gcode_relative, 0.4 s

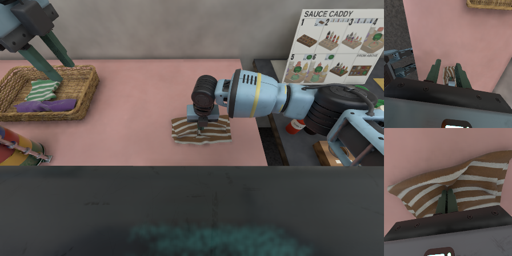R 465 -36 814, 0 1 -100, 2 -100 -1, 2. L 417 276 1142, 1 1 -100, 99 -16 0, 35. Base. Head 0 60. Camera 151 0 1353, 50 0 -87, 0 -100 0

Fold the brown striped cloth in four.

T1 G91 G1 X0.1 Y0.0 Z0.0 A-0.2 B0.3 C0.0 S12.3
